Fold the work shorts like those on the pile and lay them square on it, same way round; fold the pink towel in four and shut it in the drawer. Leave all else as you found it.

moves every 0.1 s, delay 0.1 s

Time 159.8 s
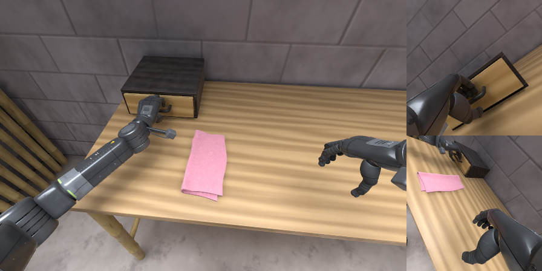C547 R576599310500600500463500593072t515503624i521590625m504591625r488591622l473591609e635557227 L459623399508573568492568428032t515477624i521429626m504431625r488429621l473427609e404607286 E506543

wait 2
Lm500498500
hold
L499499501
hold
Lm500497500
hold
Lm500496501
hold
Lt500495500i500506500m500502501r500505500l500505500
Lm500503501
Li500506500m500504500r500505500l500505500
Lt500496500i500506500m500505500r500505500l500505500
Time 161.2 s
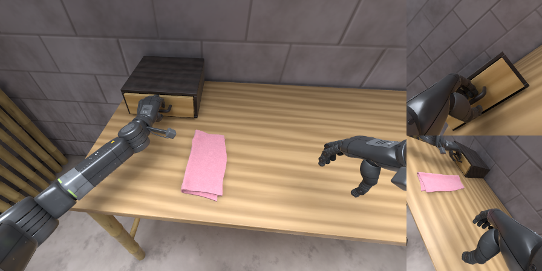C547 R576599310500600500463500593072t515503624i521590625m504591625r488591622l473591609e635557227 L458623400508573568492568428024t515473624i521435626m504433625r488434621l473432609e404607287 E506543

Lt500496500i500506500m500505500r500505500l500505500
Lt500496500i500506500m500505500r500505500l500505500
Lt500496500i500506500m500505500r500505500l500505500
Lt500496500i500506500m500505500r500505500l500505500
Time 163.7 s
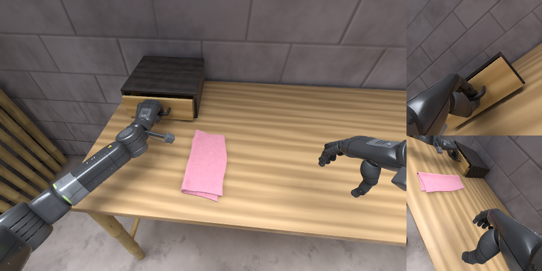C547 R576599310500600500463500593072t515503624i521590625m504591625r488591622l473591609e635557226 L458624394508573568491568428000t515459623i521450625m505452623r488451621l472444610e401608283 E506543

L498497485e491499493
L498497484
L498497484
L498497483
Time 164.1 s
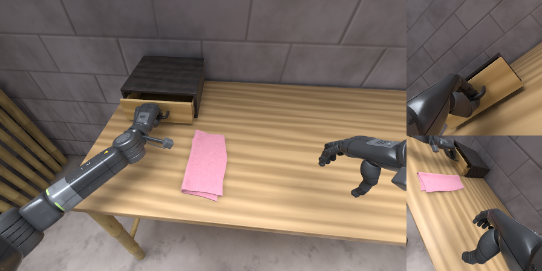C547 R577599310500600500463500593072t515503624i521590625m504591625r488591622l473591609e635557226 L457624389508573568491568428000t515459623i521450625m505452622r488451621l472444610e398608279 E506543

L498497483
L498497483
L498498483
L498498483
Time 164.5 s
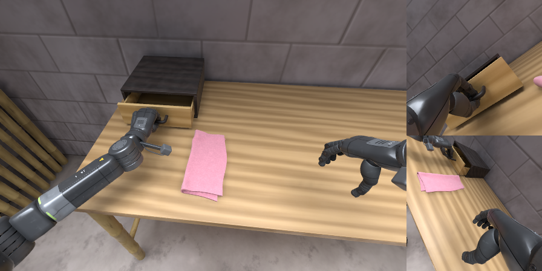C547 R577599310500600500463500593072t515503624i521590625m504591625r488591622l473591609e635557226 L457624382508573568491568428000t515459623i521450625m505452622r488451621l472444610e395609275 E506543

L498498483
L498498483
L498498483
L498498484
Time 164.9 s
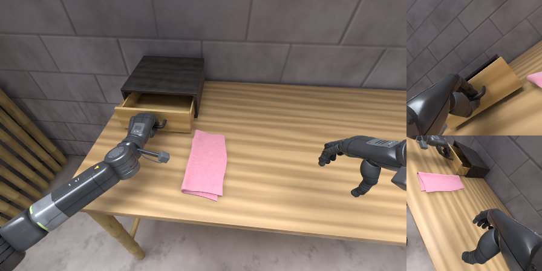C547 R577599310500600500463500593072t515503624i521590625m504591625r488591622l473591609e635557227 L456624376508573568491568428000t515459623i521450625m505452622r488451621l472444610e392609271 E506543

L498498485e493497493
L498498486
L498498487
L498498488t505465480m500502499l503507497
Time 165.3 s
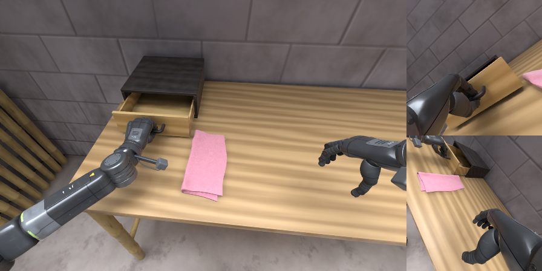C547 R577599310500600500463500593072t515503624i521590625m504591625r488591622l473591609e635557227 L455624371508573568491568428000t515459623i521450625m505452622r488451621l472444610e389608268 E506543

L499498489
L499498490
L499498491i498521489m500505497l503506498
L499498494
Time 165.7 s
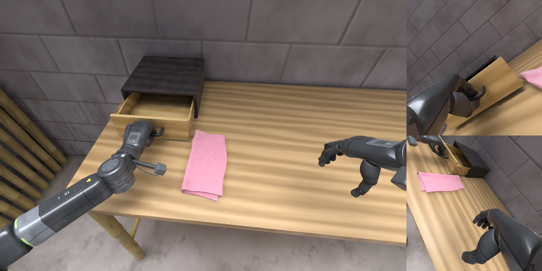C547 R577599310500600500463500593072t515503624i521590625m504591625r488591622l473591609e635557227 L455624368508573568491568428000t515459623i521450625m504452623r488451621l472445609e388608266 E506543

hold
hold
L499498495
L498498490
L498498487
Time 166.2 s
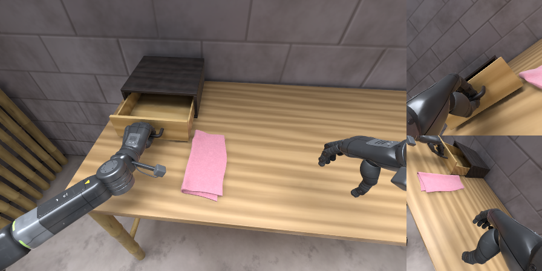C547 R576599310500600500463500593072t515503624i521590625m504591625r488591622l473591609e635557227 L455624366508573568491568428000t515459623i520450625m504453622r488451621l472444610e387608264 E506543

L498498488
L498498489
L498498488
L498498488
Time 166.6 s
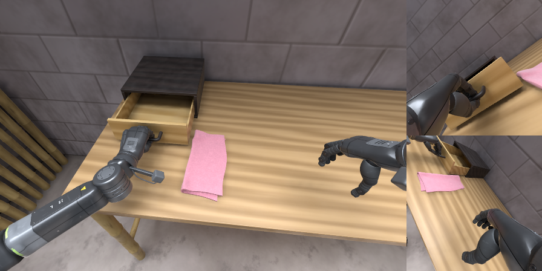C547 R577599310500600500463500593072t515503624i521590625m504591625r488591622l473591609e635557227 L454624362508573568491568428000t515459623i520450625m504453622r488451621l472444610e385608262 E506543

L498498489
L498498492
L499498496
hold
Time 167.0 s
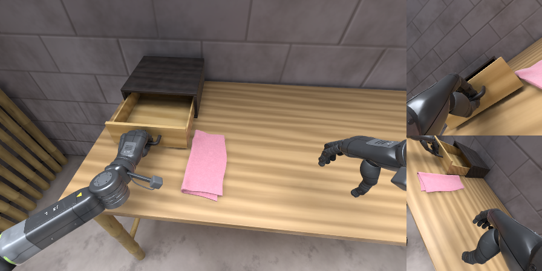C547 R577599310500600500463500593072t515503624i521590625m504591625r488591622l473591609e635557227 L454624358508573568491568428000t515459623i520450625m504453622r488451621l472444610e384607260 E506543

Lt505466481l502506497
hold
L499498498
L499498494
L498498491e496496497
L498498490
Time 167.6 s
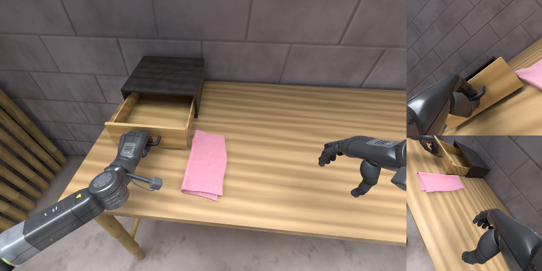C547 R577599310500600500463500593072t515503624i521590625m504591625r488591622l473591609e635557227 L454624357508573568491568428000t515459623i520450625m504453622r488451621l472445609e383607259 E506543

L498498492
hold
hold
hold
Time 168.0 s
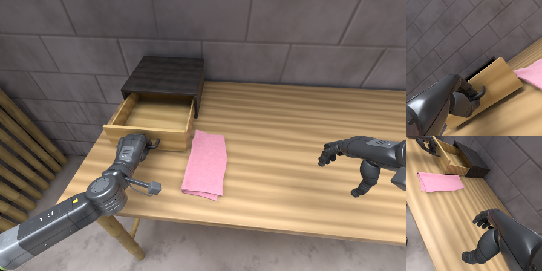C547 R577600310500600500463500593072t515503624i521590625m504591625r488591622l473591609e635557227 L453624355508573568491568428000t515459623i520450625m504453622r488451621l472445609e382606258 E506543

L499498496
L499498493
L498498491
L498498491
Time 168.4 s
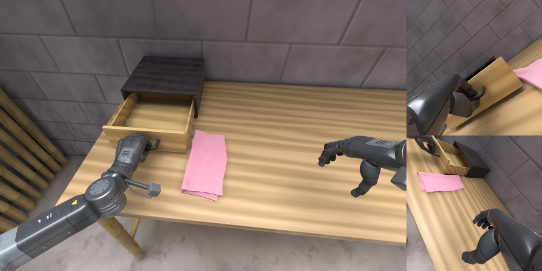C547 R577600310500600500463500593072t515503624i521590625m504591625r488591622l473591609e635557227 L453624353508573568491568428000t515459623i520450625m504453622r488451621l472445609e382606257 E506543

Lt504466481m501505496
L499498497
hold
hold
hold
